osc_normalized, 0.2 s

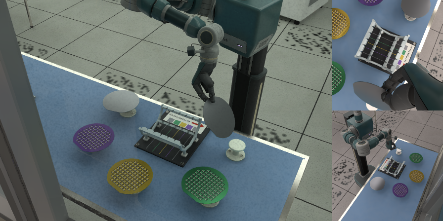R 385 145 204, 11 71 -70, 15 -71 -69, 0, tips 15 40 124, 23 51 125, 6 51 125, -9 41 57, -21 41 52. Base. Camera 1197 742 981, -54 -55 -64, -71 70 0

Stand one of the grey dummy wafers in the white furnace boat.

[0.117, -0.093, 0.086, -0.313, -0.089, 0.021, 1.00, 0.000, 0.000, 0.000, 0.000, 0.000, 0.000, 0.000, 0.000, 0.000, 0.000, 0.000, 0.000, 0.000, 0.000, 0.000, 0.000, 0.000, 0.000]
